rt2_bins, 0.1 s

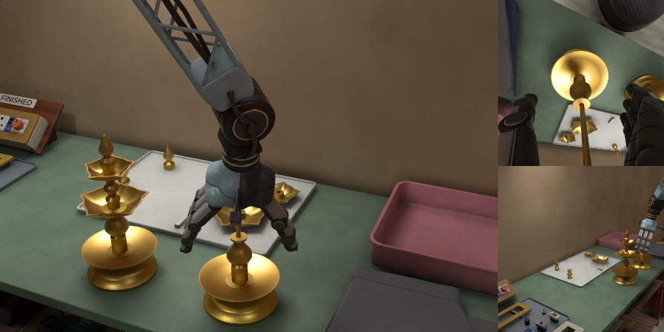R 620 3 147, 12 21 -97, -70 71 7, 152, tips 0 -92 176, 30 90 178, 0 89 178, -30 89 178. Base. Camera 47 -746 780, 55 69 -46, 78 -63 -2

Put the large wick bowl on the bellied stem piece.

0 135 135 136 126 130 126 0 128 127 127 128 128 128 128 128 128 128 128 128 128 128 128
